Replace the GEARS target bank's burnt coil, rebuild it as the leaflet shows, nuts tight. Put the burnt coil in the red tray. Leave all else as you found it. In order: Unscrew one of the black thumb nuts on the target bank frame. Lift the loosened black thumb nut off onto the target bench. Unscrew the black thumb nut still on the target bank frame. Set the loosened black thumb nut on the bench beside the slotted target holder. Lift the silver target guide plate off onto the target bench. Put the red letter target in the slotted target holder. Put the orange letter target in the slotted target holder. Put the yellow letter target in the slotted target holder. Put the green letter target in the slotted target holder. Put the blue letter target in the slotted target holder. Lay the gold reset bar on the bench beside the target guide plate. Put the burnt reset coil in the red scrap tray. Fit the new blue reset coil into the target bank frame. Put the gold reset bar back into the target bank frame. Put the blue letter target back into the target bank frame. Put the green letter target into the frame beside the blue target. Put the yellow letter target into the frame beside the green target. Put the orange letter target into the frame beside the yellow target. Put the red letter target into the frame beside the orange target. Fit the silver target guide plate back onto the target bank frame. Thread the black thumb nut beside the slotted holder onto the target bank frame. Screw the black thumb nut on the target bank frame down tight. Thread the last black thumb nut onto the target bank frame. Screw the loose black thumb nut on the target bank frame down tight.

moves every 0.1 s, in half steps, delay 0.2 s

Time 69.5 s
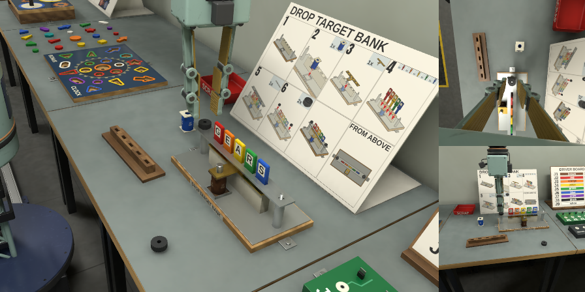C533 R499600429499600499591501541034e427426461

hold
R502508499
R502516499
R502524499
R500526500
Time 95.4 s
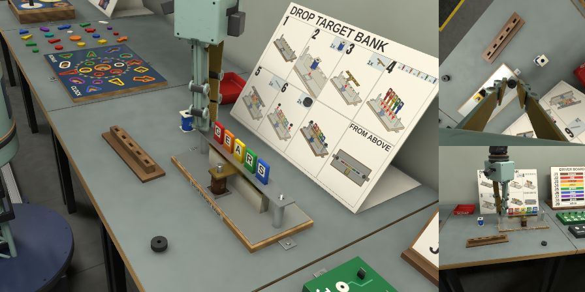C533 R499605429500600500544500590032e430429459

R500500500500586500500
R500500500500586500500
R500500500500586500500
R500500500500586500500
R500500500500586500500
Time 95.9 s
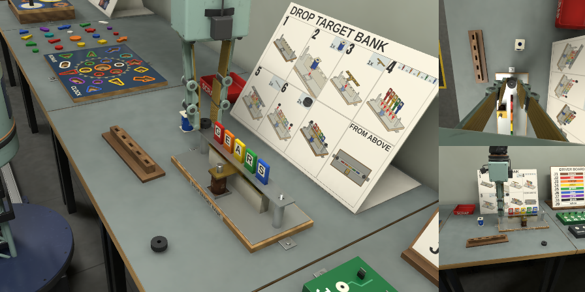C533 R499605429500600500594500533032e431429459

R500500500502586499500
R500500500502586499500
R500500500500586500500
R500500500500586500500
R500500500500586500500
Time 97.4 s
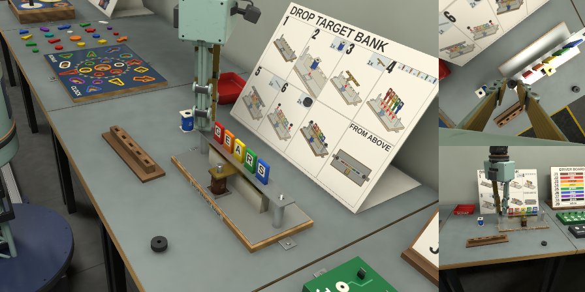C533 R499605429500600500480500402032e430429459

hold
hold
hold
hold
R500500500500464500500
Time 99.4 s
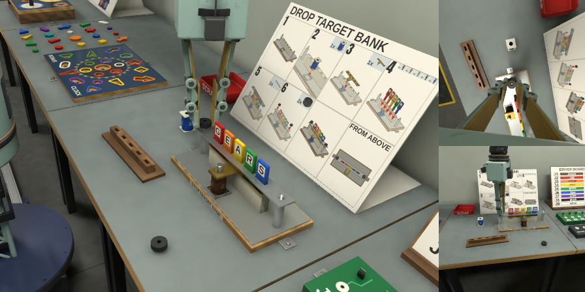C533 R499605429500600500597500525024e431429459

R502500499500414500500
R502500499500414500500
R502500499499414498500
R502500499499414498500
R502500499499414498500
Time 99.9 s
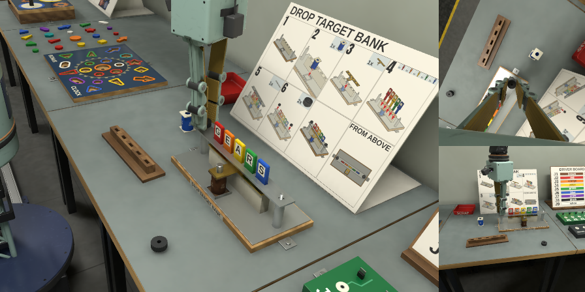C533 R499605429499600500552501585024e431429459

R502500499500414500500
R502500499500414500500
R502500499500414500500
R502500499502414499500
R502500499502414499500
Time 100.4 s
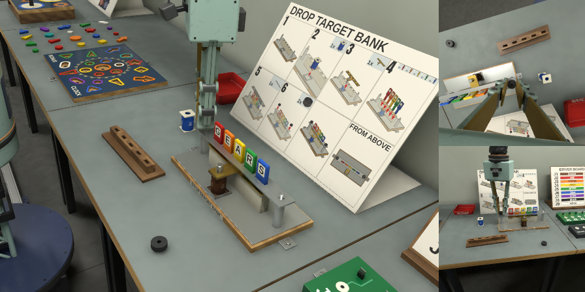C533 R499605429500600499477500597024e431429459

R502500501499414498500
R502500501500414500500
R502500501500414500500
R501500502502414499500
R501500502502414499500
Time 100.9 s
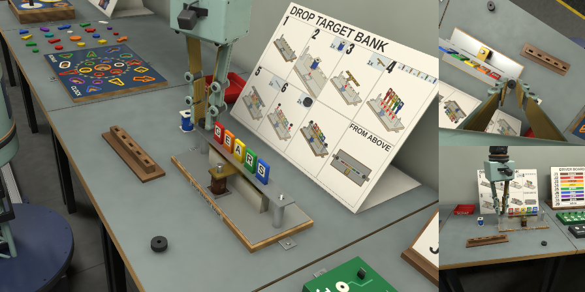C533 R499605429499600500416500554024e431429459

R501500502500414500500
R501500502499414498500
R501500502500414500500
R501500502502414499500
R501500502502414499500
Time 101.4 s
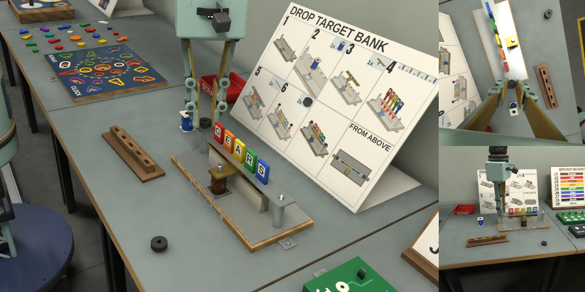C533 R499605429500600499402500479024e430429459

R500500500500414500500
R501502502500424500500
R501502502500454500500
hold
hold
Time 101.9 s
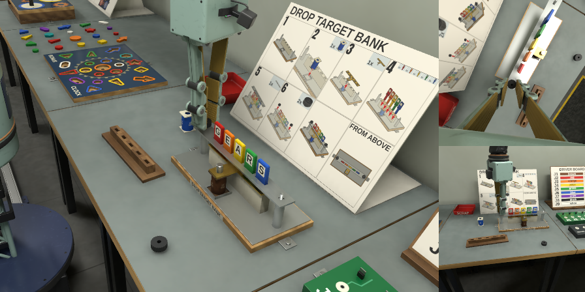C533 R499605429500600500440500420024e430429459

R500502500500502500510
R500502500500502500507
hold
hold
hold
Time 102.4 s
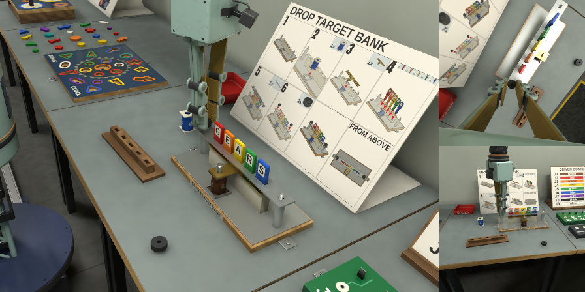C533 R499605429500600500442500418030e430429459

R500498500500524500500
R500498500500558500500
R500500500500582500500
R500500500500588500500
R500500500500588500500
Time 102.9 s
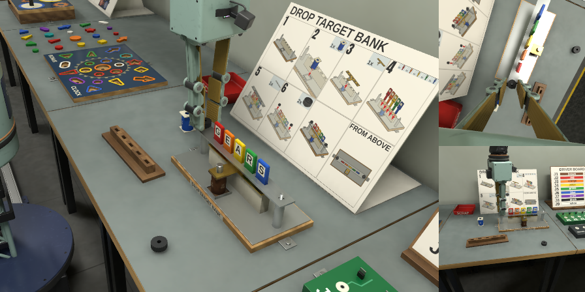C533 R499605429500600500423500436032e431429459

R498500501500586500500
R500500500500586500500
R500500500500586500500
R500500500500588500500
R500500500500586500500
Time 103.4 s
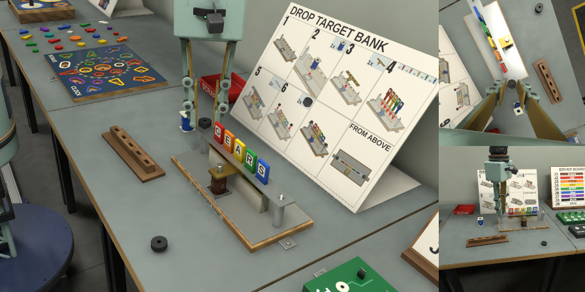C533 R499605429500600500400500509032e431429459

R500500500500586500500
R500500500500586500500
R500500500500586500500
R500500500500586500500
R500500500500586500500
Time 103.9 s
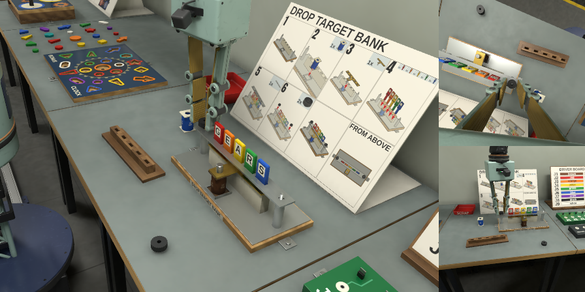C533 R499605429500600500435500576032e430429459

R500500500500586500500
R500500500500588500500
R500500500500588500500
R500500500500586500500
R501500502500586500500
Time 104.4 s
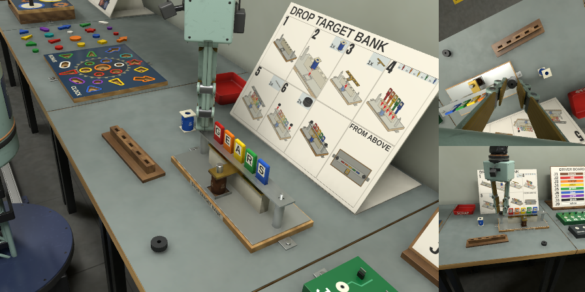C533 R499605429500600500508500600032e430429459

R501500502500586500500
R500500500500588500500
R499500498500586500500
R500500500500586500500
R500500500500586500500
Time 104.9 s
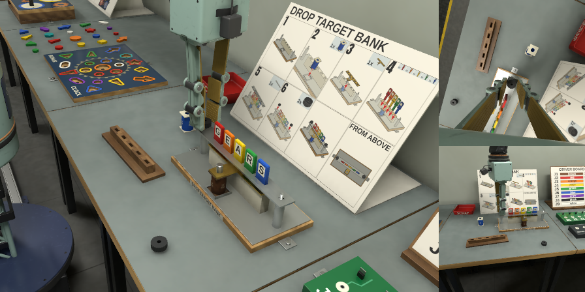C533 R499605429500600500576500565032e430429459

R500500500500586500500
R500500500500586500500
R500500500500588500500
R500500500500588500500
R500500500500586500500
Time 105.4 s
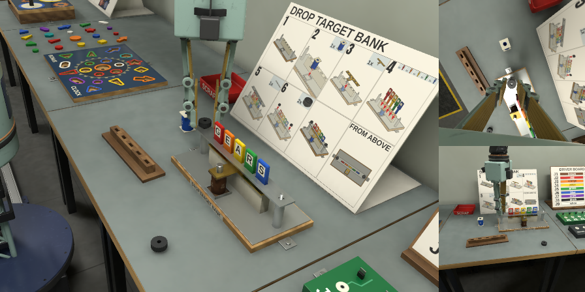C533 R499605429500600500600500494032e431429459

R500500500500586500500
R500500500500576500500
R500500500500546500500
hold
hold
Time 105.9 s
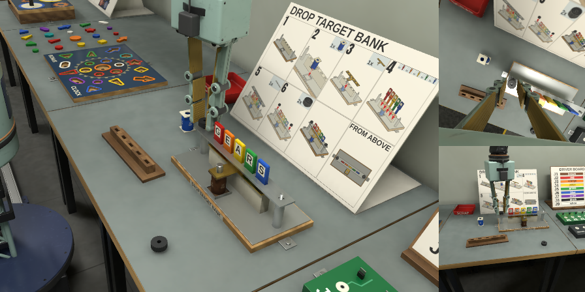C533 R499605429500600500570500429032e431429459

R500500500500498500468
hold
hold
hold
hold
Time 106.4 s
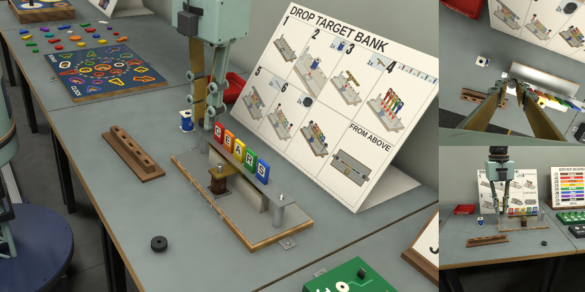C533 R499605429500600500569500427025e431429459

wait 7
R501500498500466500500
R501500498500430500500
R502500499500412500500
R502500499500412500500
R502500499500414500500
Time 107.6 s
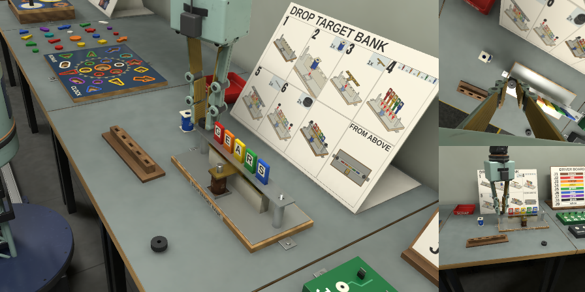C533 R499605429500600500584500445024e431429459

R501500498500414500500
R501500498500412500500
R501500498500412500500
R502500499500412500500
R502500499500412500500
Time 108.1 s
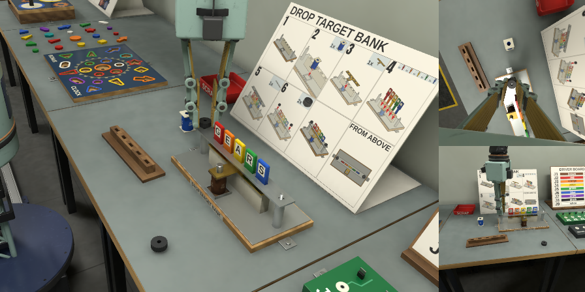C533 R499605429500600500598500519024e431429459

R502500499500412500500
R502500499500412500500
R502500499499412498500
R502500499499412498500
R502500499500412500500
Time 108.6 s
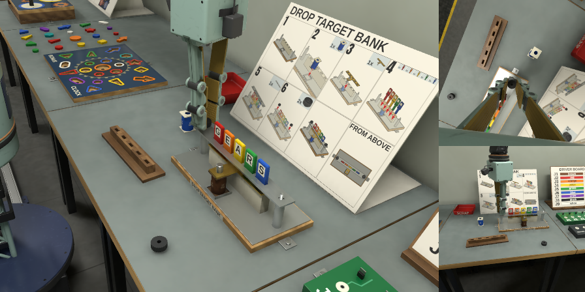C533 R499605429500600500556500583024e431429459

R502500499500412500500
R502500499500412500500
R502500499499412498500
R502500499500412500500
R502500499500412500500
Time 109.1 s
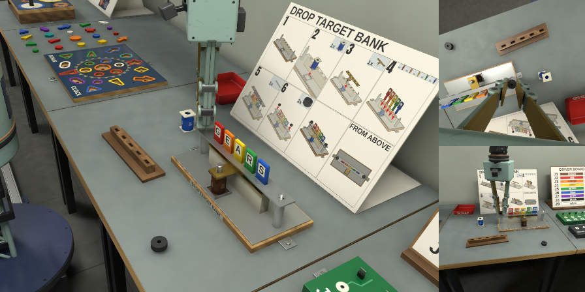C533 R499605429500600500481500598024e431429459

R502500499500414500500
R502500499500414500500
R502500499500412500500
R502500499500412500500
R502502499500414500500
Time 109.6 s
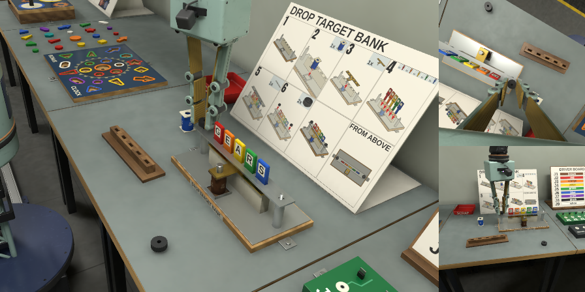C533 R499605429500600500418500557024e431429459

R502502499500414500500
R502502499500414500500
R500502500500412500500
R500502500500414500500
R500502500500414500500
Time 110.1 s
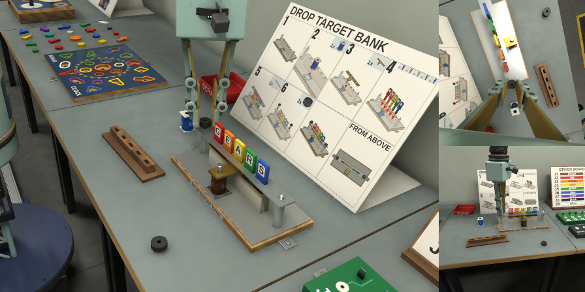C533 R499605429500600500402500482024e431429459

R500502500500414500500
R500498500500432500500
R500494500500464500500
R500492500
hold
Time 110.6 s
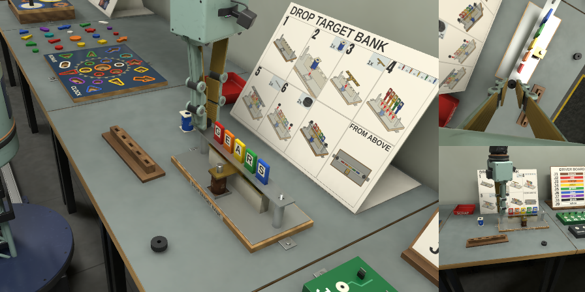C533 R499605429500600500439500421024e430429459

hold
hold
R500490500
R498480499500502500500
R483474491500510500500
R463478480502522499500
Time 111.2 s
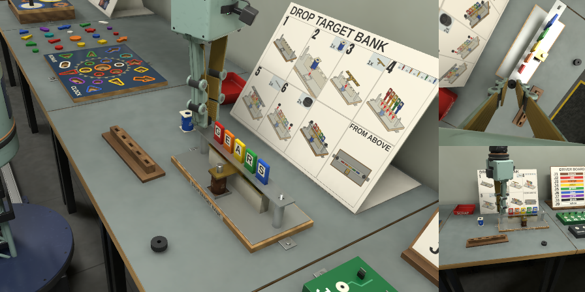C533 R499603429500600500442500418024e429428459

R445490471502542499500
R437502465500560500500
R433516464501568502500
R432520462499572504500
R433522464499572502500
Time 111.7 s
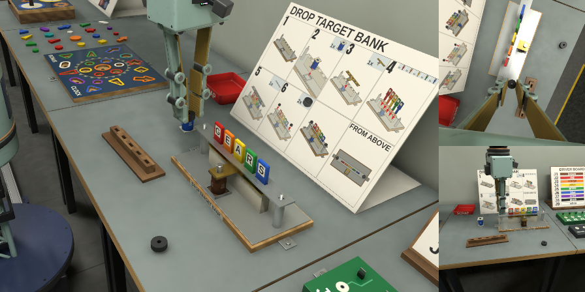C533 R489600424501600501422501437024e422424457

R435524466499572502500
R435526466499570502500
R438530467499570502500
R438534469499570502500
R443536470499566502500
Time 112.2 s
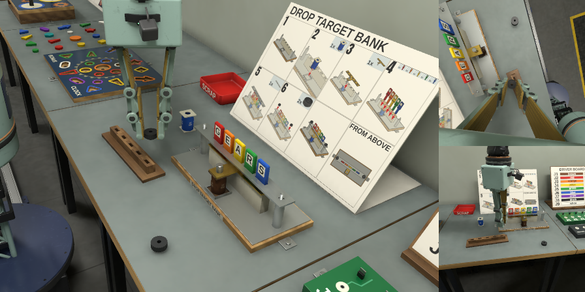C533 R472605415501600501400501497024e416423449

R453542475499550502500
R463548480499534502500
R478550490499516502500
R491546497
R498540501
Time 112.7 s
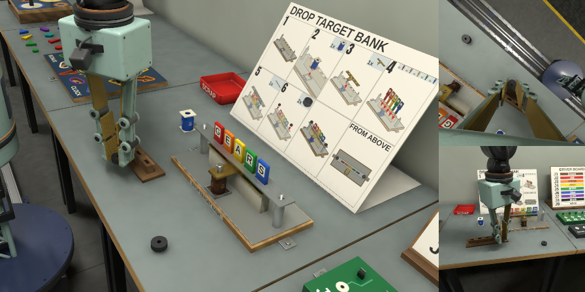C533 R459616408501600501411500546024e415426440

R500530500
R500514500
hold
hold
R500502500500500500510
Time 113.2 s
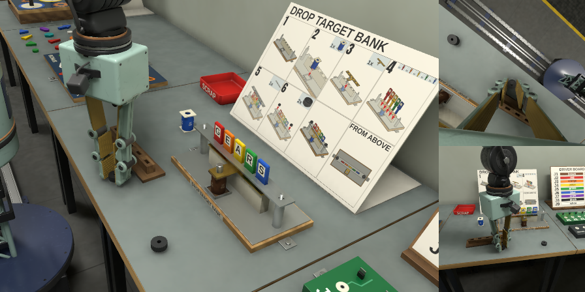C533 R458625407500600500412500547024e420432435

R500502500500500500509
hold
hold
R500488500
R500470500
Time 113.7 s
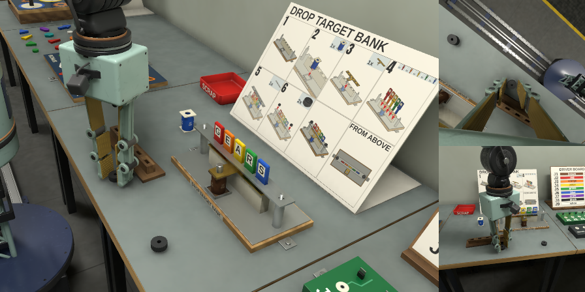C533 R458625407500600500412500547034e420432435

R508450500500496500510
R525436501500488500500
R542434502500478500500
R552444501500468500500
R557456501502464501500
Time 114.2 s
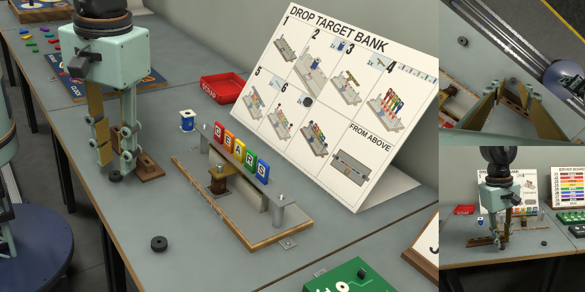C533 R460616407500600500410501544044e416427440

R561462500502462501500
R563464502500462500500
R563466502499462498500
R563470501499462498500
R563472502501462498500
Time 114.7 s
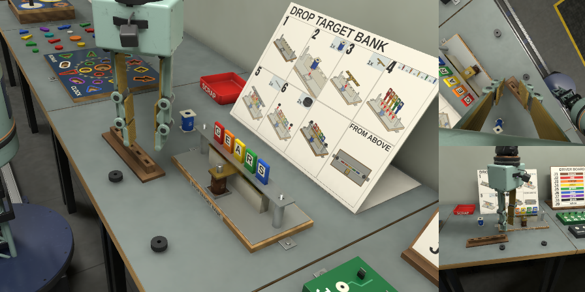C533 R474604407499600500401499515044e416424446

R566474503501462498500
R567474500499462498500
R567478500499462498500
R568482502499462498500
R568486502501464498500
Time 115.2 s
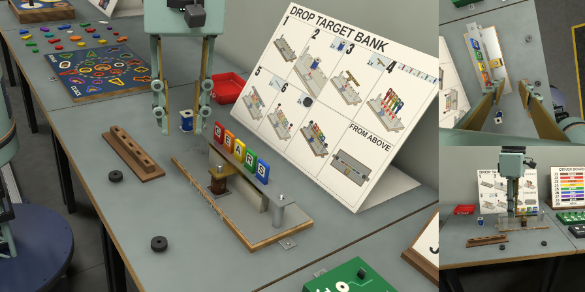C533 R491596408499600500402499480044e421426449

R568492502501466498500
R561504502499472498500
R551522501499482498500
R534546500499492498500
R515566500
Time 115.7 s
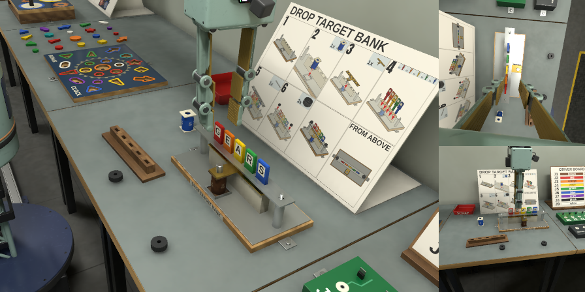C533 R508593408499600500413499451044e429432450

R502570501
R500556500
R498534501
R498512501
hold
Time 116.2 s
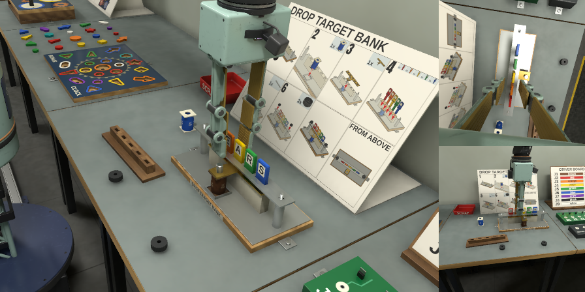C533 R512607408499600500415499448044e438440447

hold
R500500500500500500460
R500500500500500500460
R500500500500500500460
R500500500500500500460
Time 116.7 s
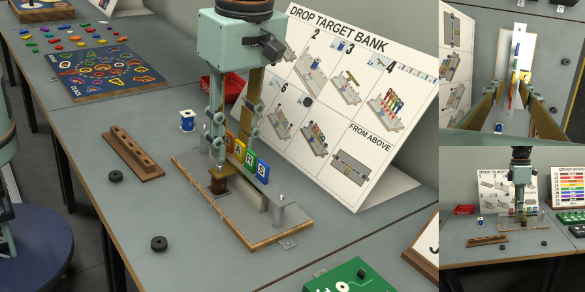C533 R512609408500600500415500448044e438441447

R500500500500500500468
hold
R500490500
R500472500
R500448500
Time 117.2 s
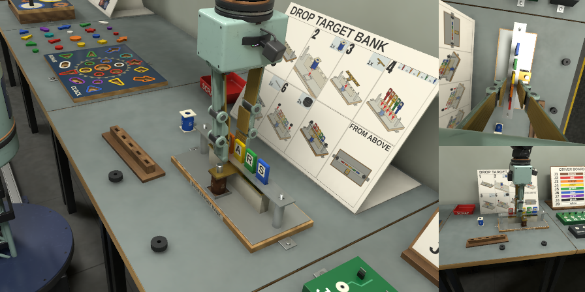C533 R512609408500600500415500448031e438441447

R500430500
R493432498
R483448493
R462476486
R440504481
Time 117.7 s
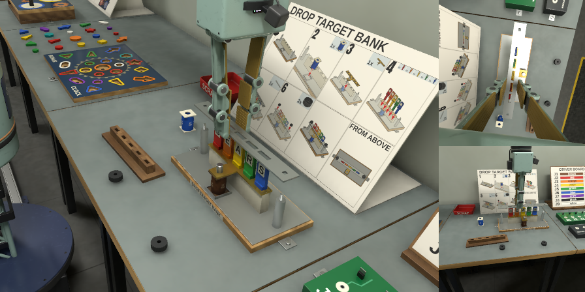C533 R511595408500600500415500448031e432434449

R421526474
R414544472
R414552472
R419552475
R428548476
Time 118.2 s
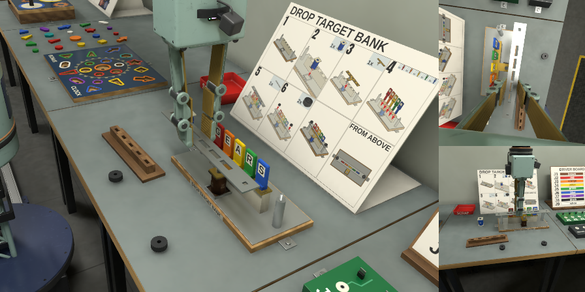C533 R494600402501600500415501448031e424430446

R440542481
R456532486
R470522490
R482512495
hold
